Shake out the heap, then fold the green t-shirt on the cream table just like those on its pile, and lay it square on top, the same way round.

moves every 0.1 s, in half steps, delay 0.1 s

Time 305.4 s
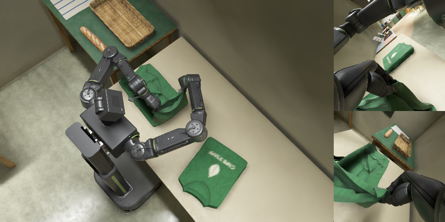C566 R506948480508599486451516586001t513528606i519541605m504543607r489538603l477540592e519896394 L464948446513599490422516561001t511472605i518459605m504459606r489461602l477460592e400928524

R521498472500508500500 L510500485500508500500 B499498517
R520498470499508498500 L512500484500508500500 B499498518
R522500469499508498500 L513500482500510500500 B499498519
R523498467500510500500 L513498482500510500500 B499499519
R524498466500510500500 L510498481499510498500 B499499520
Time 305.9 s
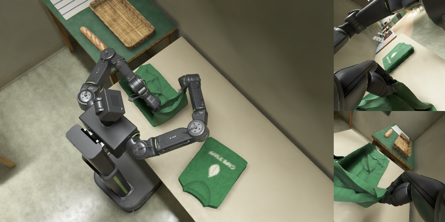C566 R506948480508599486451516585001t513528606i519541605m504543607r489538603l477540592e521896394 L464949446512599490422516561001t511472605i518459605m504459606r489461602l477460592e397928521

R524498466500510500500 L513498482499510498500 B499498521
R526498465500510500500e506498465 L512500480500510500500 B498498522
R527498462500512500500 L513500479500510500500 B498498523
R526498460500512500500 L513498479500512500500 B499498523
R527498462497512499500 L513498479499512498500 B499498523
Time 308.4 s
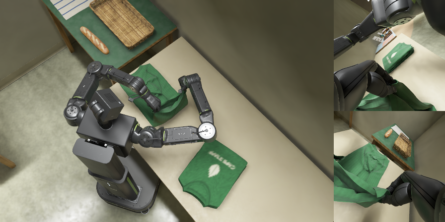C566 R506948480508599487451516586001t513528606i519541605m504543607r489538603l477540592e533909396 L464949445512599490423516561001t511472605i518459605m504459606r489461602l477460592e380930500

R519498473498508501500 L510498485500508500500 B499499517
R518498474499508498500 L507498484499508498500 B499499515
R516498475499508498500 L506498485499508498500 B499499514
R514498476500506500500 L507500487502506499500 B499499514
R513498479500506500500 L507500487500506500500 B500499512
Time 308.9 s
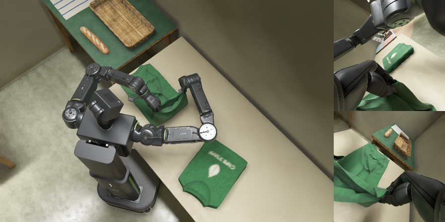C566 R506948480508599486451516586001t513528606i519541605m504543607r489538603l477540592e534912396 L464948445513599490423516561001t511472605i518459605m504459606r489461602l477460592e378929497

R513498482 L505500488500506500500 B500499511
R511498482499504498500 L506498490 B499499510
R509498483500504500500 L504498491500504500500 B499499509
R507498484500504500500 L501498490 B500499507
R505498488500504500500 L501498493500504500500 B500499506
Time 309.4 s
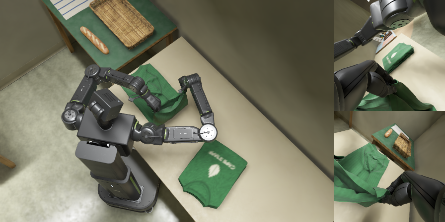C566 R506948480508599486451516586001t513528606i519541605m504543607r489538603l477540592e534915397 L464948445512599490423516561001t511472605i518459605m504459606r489461602l477460592e377929495

R504500491 L502500495 B499499505
B499500503
R501498493 L500498496 B500500502
hold
hold
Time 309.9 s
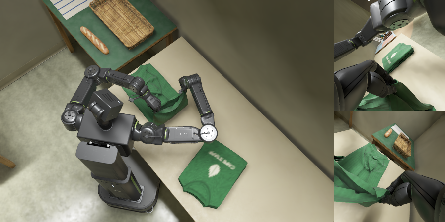C566 R506948480508599486451516586001t513528606i519541605m504543607r489538603l477540592e535916397 L465948445512599490423516561001t511472605i518459605m504459606r489461602l477460592e377929494

hold
hold
hold
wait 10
R491496508499500498500 L491498508499500498500
R481496520 L478496519
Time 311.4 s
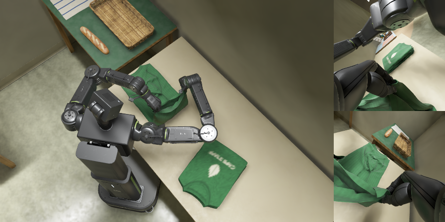C566 R506948480508599486451516586001t513528606i519541605m504543607r489538603l477540592e535915397 L464948446513599490423516561001t511472605i518459605m504459606r489461602l477460592e377929494

R464492538496500497500 L464494538498500497500
R450492553 L450490553
R439488566496500497500 L440490568498500497500
R434490574 L434490574498502497500
R433490577499502498500 L433492577498502497500
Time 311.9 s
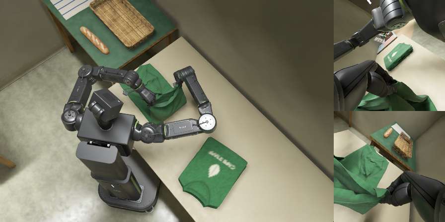C566 R496947492510598483451520585001t513528606i519541605m504543607r489538602l477540592e533906412 L454947458515598488423520561001t511472605i518459605m504459606r489461602l477460592e363933496

R434494574499502498500e466452595 L435494576
R437498572497500499500 L437500572498500497500
R438504569496500497500 L440506568e430500498
R438512569 L440512568496500497500e429494496
R438518569498500497500 L441518570496500497500e434498493
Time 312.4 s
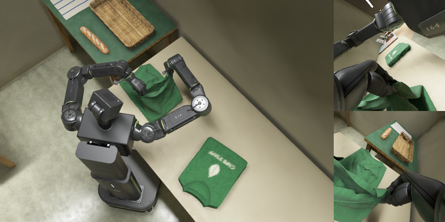C566 R483947508511597479452523585001t513528606i519541605m504543607r489538602l477540592e525898432 L441947474518597486424523561001t512472605i518459605m504459606r489461602l477460592e347934496

R440522568 L441522570496500497500e444508490
R441526567499500498500 L442526569498500497500e444498490
R447528564499500498500 L447530564498500497500e453500490
R449530561498500497500 L449530561e457498489
R453534556498500497500 L452534554499500498500e466494492
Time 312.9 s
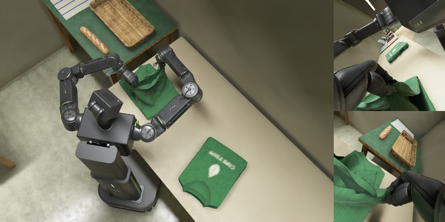C566 R470953524513596477452526584001t513528606i519541605m504543607r489538602l477540592e513897450 L429953489521596484425526560001t512472605i518459605m504459606r489461602l477460592e335935494

R456538552 L454536553498500497500
R457542549499500498500 L458542551e477504492
R457546549499500498500 L458546548496500497500e480502493
R461546545499500498500 L461548545e485502494
R465544540499500498500 L465544540499500498500
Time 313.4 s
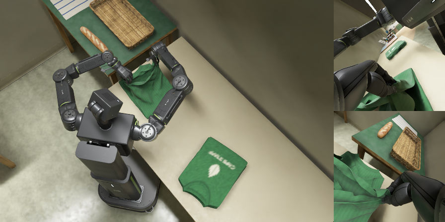C566 R461963535514596474453529583001t513528606i519541605m504543607r489538602l477540592e501902462 L420963501523596481425529560001t512472605i518459605m504458606r489461602l477460592e329935492

R475536530499500498500 L474534531499500498500
R483526519498500497500 L482524521499500498500
R491514509 L491512509
L497504502
hold
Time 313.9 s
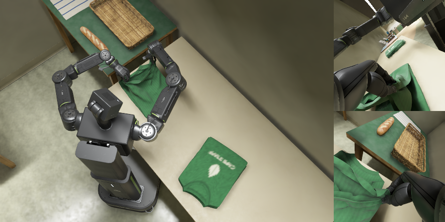C566 R457968540516595473453531583001t513528606i519541605m504543607r489538602l477540592e495906467 L416968506524595480426531559001t512472605i518459605m504458606r489461602l477460592e328938491

hold
hold
hold
L499498498
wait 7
R504510503 L505508504499500498500
R509522511 L509522511e517502506
R513540520497500499500 L516540521e528502509
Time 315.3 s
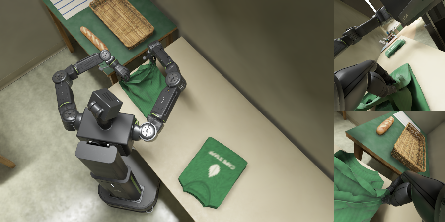C566 R458970541516595473453531583001t513528606i519541605m504543607r489538602l477540592e494907468 L416970507524595480426531559001t512472605i518459605m504458606r489461602l477460592e329938491

R516552528 L518552529499500498500e535508510
R514558529 L517558530
R509558525 L508556527
R498548517499500498500 L499548519501500497500
R490540510 L488540511
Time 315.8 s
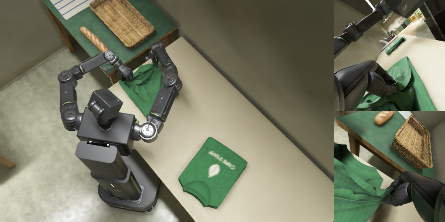C566 R460982547516594471453533582001t513528606i519541605m504543607r489538602l477540592e488917472 L419982513525594479427533559001t512472605i518459605m504458606r489461602l477460592e336942492

R478534506498500497500 L476534506498498497500
R474532503 L469532501
R473528501498500497500 L468530500498500497500
R476528498497500499500 L471530498
R479528496497500499500 L474528499499500498500
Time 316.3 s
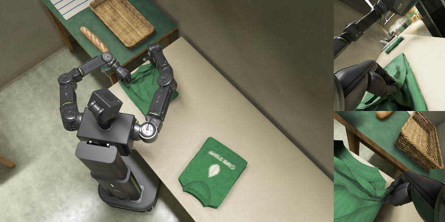C566 R455989548518593469454535581001t513528606i519541605m504543606r489538602l477540592e481922474 L413989514528593478427536559001t512472605i518459605m504458606r489461602l477460592e333946490

R481528495 L476528498
R484528495499500498500e473518506 L478526498499500498500
R485526494e474514507 L480526497
R488520495499500498500 L485522497
R493514495 L489516497499500498500
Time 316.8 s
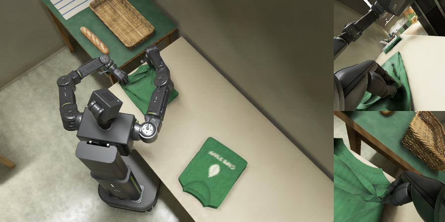C566 R452996548518593468454537581001t513528606i519541605m504543606r489538602l477540592e477925476 L409995514529593477428537558001t512472605i518459605m504458606r489461602l477460592e331948488

R495508496
hold
hold
L499498498
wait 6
R498500501499500498500 L497502502
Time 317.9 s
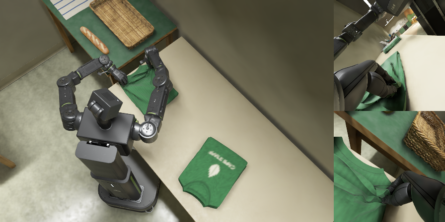C566 R451997548518593468454537581001t513528606i519541605m504543606r489538602l477540592e476926476 L408997514530593477428538558001t512472605i518459605m504458606r489461602l477460592e331949488

R494504506497500499500 L491506508499500498500
R491508512496500497500 L486508512496500497500e510498506
R489510513 L484510516e511494508
R490508510497500499500 L484508516498500497500e512492509
R493504504 L486506512e513494507
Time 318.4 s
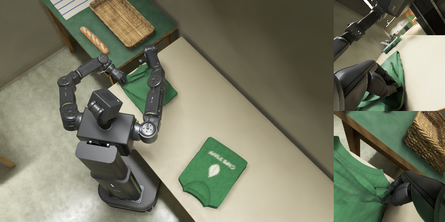C566 R450999551519592465455540580001t513528606i519541605m504543606r489538602l477540592e465931477 L405999517531592475428540557001t512472605i518459605m504458606r489461602l477460592e332948489

R496502497499500498500 L491504508
hold
hold
hold
hold
hold
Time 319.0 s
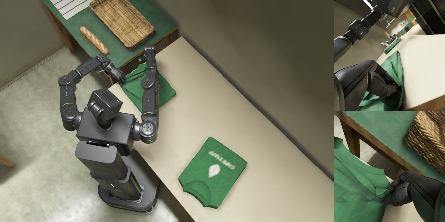C566 R449999552520591465455540580001t513528606i519541605m504543606r489538602l477540592e458934477 L404999519532591475429540557001t512472605i518459605m504458606r489461602l477460592e333948489

hold
Li498511495r501500500
Rt501518493i498497498m499498497r499505500l499505501 Lt502485495i499505498m499501498r500495501l499495501
Rt500503497i499509501m499508499r499512501l498514501 Lt501499498i499491501m499490499r499485502l498487501
Rt500492498i500517501m499515499r499517500l500518500 Lt501508499i498482501m500484499r499479501l500480500
Rt501490499i500519500m500515500r500516500l501516499 Lt502510500i500481501m500484500r500486500
Rt501489500i500515498r501510499 Li499484499r501493498
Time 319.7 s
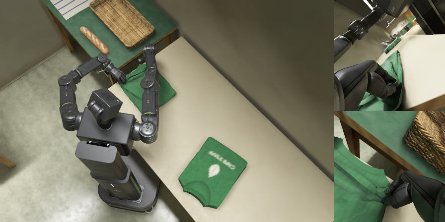C566 R449999552520591465455540580013t512526604i518550607m503554605r488552603l475554592e458934477 L404999519532591475429540557014t512475604i518450607m503446605r488445604l475445593e332948489

Rt500495500i500507499m500504500r501506500l501505500 Lt500504500i499493499m500497500r501497498l501496499
Ri500501500 Li499499499
hold
hold
R502496495501500502500t500498500i500502500m500503500r500503500l500503500 Lt500503500i500497500m500497500r500497500l500497500
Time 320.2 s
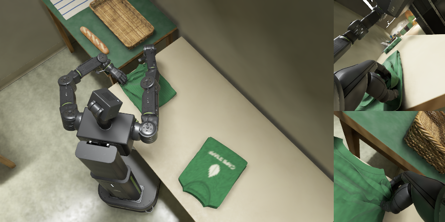C566 R449999552520591465455540580029t513518604i518560605m503560605r489560603l477562592e458934477 L404999519532591475429540557028t513481604i517440605m503440605r489440602l477438592e332948489

R499490498506500503500t500495500i500506500m500506500r500506500l500506500 L498492501502498503500t500506500i500494500m500494500r500494500l500494500
R496482500513500507500t500495500 L496484505504496507500
R496472500517500509500 L494476510507494508500
R493464499516500512500 L492470511507494508500
R493458499515500510500 L491462509508492509500
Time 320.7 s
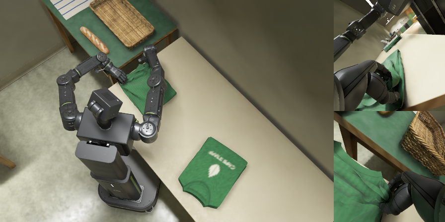C566 R448996553516595473454532583040t512514604i518566605m503566605r489566603l477568592e471928477 L403996521529593479425536556039t513486604i517434605m503435605r489434602l477433592e330945489

R493454499514498508500 L493456508507488512500
R492452498514496508500 L497450506509486511500
R494450497511496508500 L497448504509484511500
R495456496511496508500 L499454503508486514500e480462502
R497468495511496508500 L500466500507486512500e486466503
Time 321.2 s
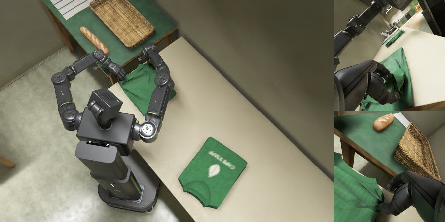C566 R446986554511598482450521584040t512513604i518566605m503566605r489566603l477568592e480921475 L401986523521597487417525550040t513487604i517434605m503434605r489434602l477432592e324938489

R498480497 L500480500505490509500
hold
hold
hold
hold
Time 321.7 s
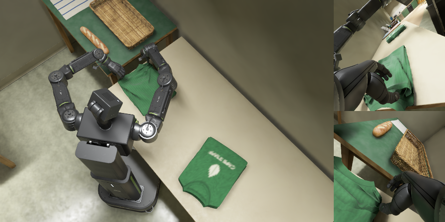C566 R446983554509599486449517584040t512513604i518566605m503566605r489566603l477568592e483919474 L401984523518598490414521547040t513487604i517434605m503434605r489434602l477432592e323935489

R502498495 L503498496
R507498492 L506498494 B500500502
R515498489500502500500e507494496 L512498493500502500500 B501501505
R523498485500504500500e518488492 L518498492500504500500 B503501508
R531498482500506500500 L525500491500506500500 B504502511
R541500479500506500500 L533500489500508500500 B504502514
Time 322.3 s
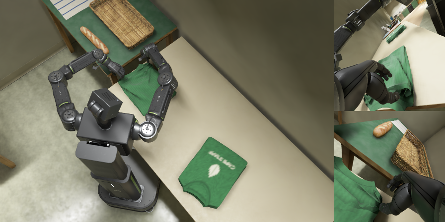C566 R445983554509599486448517584040t512513604i518566605m503566605r489566603l477568592e484917476 L401984523518598490414521547040t513487604i517434605m503434605r489434602l477432592e322936489

R549498473500508500500 L541498486500508500500 B505503517
R555498467500510500500 L546498484500508500500 B505503519
R558498465500510500500 L548498483500510500500 B506503521
R563498465500510500500 L551498481502510499500 B506503522
R566498466500510500500e551484472 L554498481502510499500e540498514 B506504522
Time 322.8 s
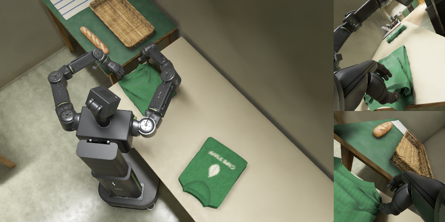C566 R444983554509599486448516584040t512513604i518566605m503566605r489566603l477568592e489914479 L400984523518598490414521546040t513487604i517434605m503434605r489434602l477432592e322937489

R563498465498510501500 L554500481500510500500 B506504522
R563498465498510501500 L551498481500510500500 B506503521
R559500467497510499500 L549500482500510500500 B506503520
R556498469499510498500 L546498484500510500500 B506503518
R549498473500508500500 L540498485500508500500 B505502516
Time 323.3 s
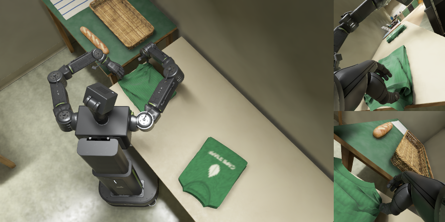C566 R445983554509599486448517584040t512513604i518566605m503566605r489566603l477568592e493911483 L401984523518598490414521546040t513487604i517434605m503434605r489434602l477432592e321937490

R541498475500506500500 L533498486502508499500 B504502514
R534498479500506500500 L528498489502506499500 B503502511
R523498485 L518498492 B502501508
R513498490 L510500494500502500500
hold
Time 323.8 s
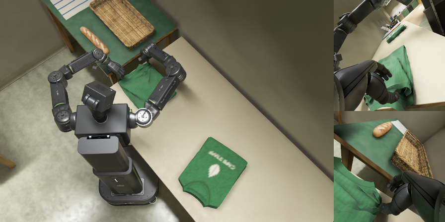C566 R445983554509599486448516584040t512513604i518566605m503566605r489566603l477568592e496910484 L401984523518598490414521547040t513487604i517434605m503434605r489434602l477432592e322937490

hold
hold
L499498498
hold
hold
Rt500498500i500502500m500501500r500502500l500502500 L500498496501484502500t500502500i500498500m500498500r500498500l500498500
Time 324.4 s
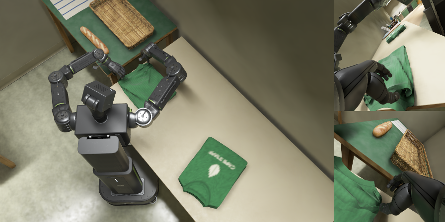C566 R446983554509599486448517584040t512513604i518566605m503566605r489566603l477568592e496910484 L402984523518598490414521547040t513487604i517434605m503434605r489434602l477432592e322937490

Rt500492500i500507500m500507500r500507500l500508499 L500498496500468504500t500508500i500493500m500493500r500493500l500492500
Rt500487500i500512500m500512500r500513500l501509499 L502498495500456504500t500513500i500487500m500487500r500487500l501491499
Rt500483500i500516500m500516500r500515499l501511497 L503498494498454505500t500513500i500488500m500487500r500488500l501492498
R498498497500498500500t500483499i500514499m500517500r500514499l500511495 L505496493500454504500i500492500r500492500l500494498
R498498497i500509499 L505496493501454506500l500497499e470472492
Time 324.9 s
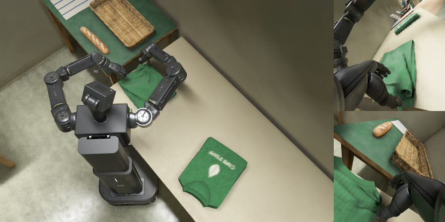C566 R446983554509599486448517584076t512495604i518583606m503583606r489583602l477581589e496910484 L402984523516599495403517520068t512501604i517420605m503420605r489420602l477421590e315935488

R497498495i500506499r500506500l499507497 L507496492501454506500l500498499e477462497
Rr500504500 L506498490498454505500
R497500495 L506498490498454505500
R495500496 L507496492500454504500
L507496492501454506500l500501501
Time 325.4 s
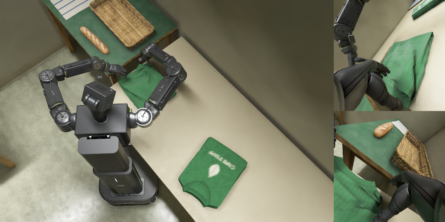C566 R445983553509599486448517584081t512490603i518588605m503589605r489590602l476588586e496910484 L404983521512599500402512484070t512502604i517419605m503419605r489419602l477419589e311926487

R495498496500498500500 L507496492501454506500
R497498495 L505498493499452507500l500499500
R497498495 L506498494498452505500t500502500i500498500m500498500r500497500l500497499
R497500495 L505498497497452504500t500508499i500493499m500492500r500494500l499493496
R495500496 L503498498497452504500t500508499i500493499m500492500r500494500
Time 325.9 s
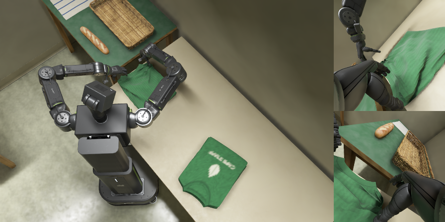C566 R445984553509599486447517583081t512490603i518588605m503589605r489590602l476588586e496910484 L405983521506600503413507451076t512505604i517416605m503416605r489416602l477417589e312921488

L502498499497452502500i500494499m500494500r500494500
R495498496 L501500497497450502500l500496498
R497498495 L502500499495450503500e521514509
R497498495500498500500 L503502496495452503500
R497500495 L502502499495452503500
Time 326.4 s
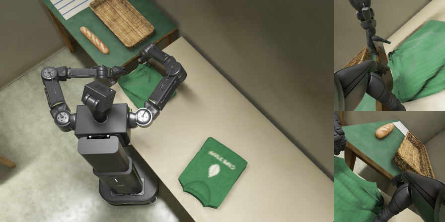C566 R444984552509599486447517583081t512490603i518588605m503589605r489590602l476588586e496910484 L405983521503600501438502422081t512511603i517410604m503411605r489410602l477412586e316924490

R495500496 L502502499496452505500
L500502500496452505500e537504513
L501502497496452505500e541486516
R498500497 L501502497497452502500e541470516
R497502495499498498500 L501502497497452502500e551458517
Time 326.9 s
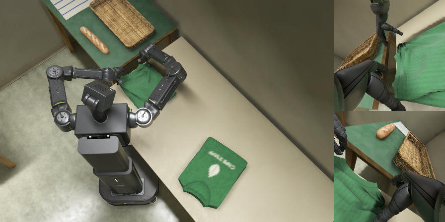C566 R443984552509599486446517583081t512490603i518588605m503589605r489590602l476588586e496910484 L406984521501600497470498405081t512511603i517410604m503411605r489410602l477412586e324924493

R497506495 L499502498495452503500e556450514
R498508497 L499504498495452503500e560448512
R496510497 L497506499495456503500e551454508
R496512497 L497506499494460501500e544462505
R496512497 L494508501493464499500e536472503
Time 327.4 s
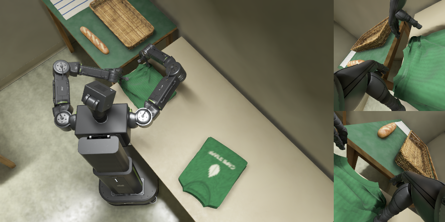C566 R443986552510598485446518582081t512490603i518588605m503589605r489590602l476588586e495911484 L406986521501600494505493400081t512511603i517410604m503411605r489410602l477412586e335914495

R498512497 L494512501492464498500e533478502
R498512497 L494514501492464498500e535478501
R496514497501498502500 L493514499493464499500e532480500
R496512497 L493514499493466499500e534480499
R496510497 L494512501493464499500e534484499
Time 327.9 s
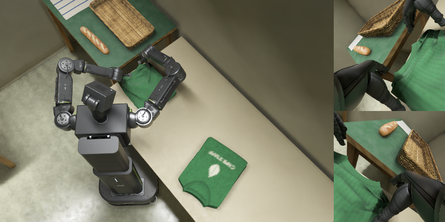C566 R443989551509598485445517582081t512490603i518588605m503589605r489590602l476588586e495913485 L405989521505599488532487406081t512511603i517410604m503411605r489410602l477412586e342909495

R499506498 L494510501492464498500e531484499
R499504498 L495506498494466497500e525494500
L497502499496478497500
hold
hold
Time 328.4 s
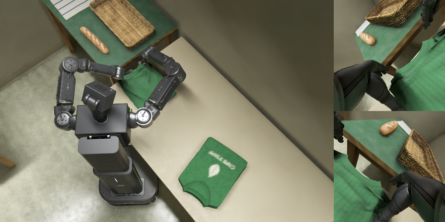C566 R443991552509599486445517582081t512490603i518588605m503589605r489590602l476588586e494913485 L404991521509598485551483416081t512511603i517410604m503411605r489410602l477412586e347907495

L496498497
L496498497500500500500
hold
hold
R496498497
R495498498 L496500497
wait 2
L497498499
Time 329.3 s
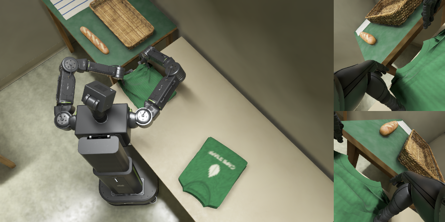C566 R442991552509599486445517582081t512490603i518588605m503589605r489590602l476588586e494913485 L404991521509598485551483416081t512511603i517410604m503411605r489410602l477412586e346907495

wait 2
R496510497499502498500 L497510499499496498500
R495522498498504497500 L496522500496494497500
R493530499495504496500 L495530503496492497500
R494528501495504496500 L495530503496492497500
R496526500495506496500 L497528502496492497500
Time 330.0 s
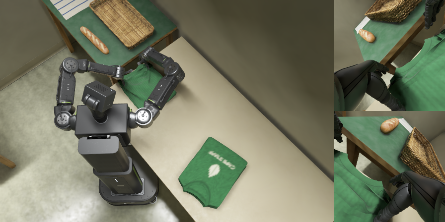C566 R442995552511598483447520582081t512490603i518588605m503589605r489590602l476588586e492915487 L403994522511598484554480418081t512511603i517410604m503411605r489410602l477412586e346910495

R495524498496506497500 L498524501495494496500
R496524497496504497500 L499524498496496497500
R496524497 L497524499
R498524497 L499524498499500498500
R499522498499500498500 L497522499499500498500e507510501
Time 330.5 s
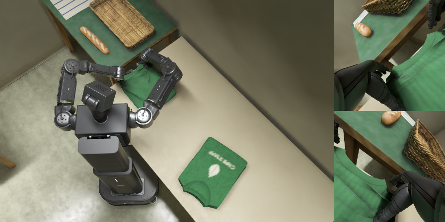C566 R441999552512597480449523583081t512490603i518588605m503589605r489590602l476588586e489919489 L403999522513597481556477420081t512511603i517410604m503411605r489410602l477412586e347915496

R499516498 L499518498e507510501
R497512499i500501500 L499512498499500498500i500501500
R498506497500496500500 L499506498499504498500
R495502496500490500500i500499500r500498500l500499501 L502502499500508500500i500503501r500502500l500501501
R493498492500488500500t500501500i500499500m500499500r500499500 L506500499500510500500t500498501i500500501m500501500r500501500
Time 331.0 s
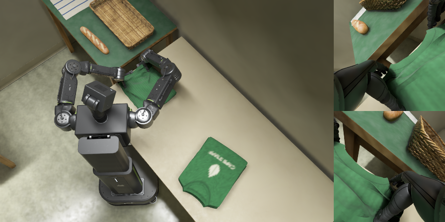C566 R441999552513597480448524582081t512490603i518588604m503589605r489590602l476588586e488921489 L403999522514597480555476420081t512511603i517412604m503411605r489410602l477412586e347916496

R492498491500488500500t500502501r500499500 L509500500500510500500i500501501m500502500r500501500
R494498490500488500500e498500501 L508500498500510500500t500497501
R495498491500488500500t500502501i500499501m500498500r500498500l500499501e497500502 L506498499500510500500t500495502i500504501r500505500l500502501
R496496493499490498500 L503496498500508500500t501488503i500507502m500502500r500506500l500504502
R496492497t500502501i500498501m500498500r500498500l500499501 L500492500t501480503i500511502m500506500r500507500l500505503
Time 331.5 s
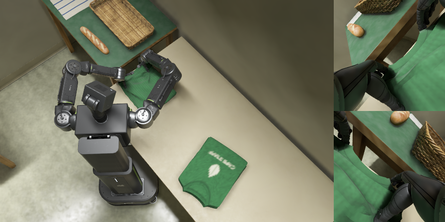C566 R440999551514597481441524577081t512492604i518587605m503587605r489587602l476586587e488920489 L405999522512597479549476416081t512507604i517415605m503412605r489414602l477415587e348916496

R497488499t500506502i500496501r500494500l501496502 L497488499499502498500
R497484499t500513503i500493502m500498501 L497484499t500487501i500507500m500504500r500503500l500503501
R497484499499500498500t501519503i500490502m500496501 L499484498499500498500t500492500i500507500m500503500r500503500l500503501
R497486499t501517501 L499488498499500498500t500502500i500503500m500501500
R497490499495500496500 L498492501496498497500t501501499i500501499m500502500r500503500l500502501
